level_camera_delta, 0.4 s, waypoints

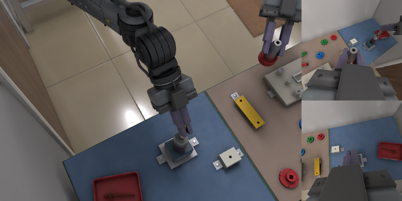R 80 715 243, 34 71 -62, -88 0 -47, 4. L 293 654 422, -17 56 -81, -98 0 21, 24. Camera 914, 0 91 40, 100 0 0

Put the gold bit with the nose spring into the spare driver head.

R500502500500500500540 L500500500500500500476
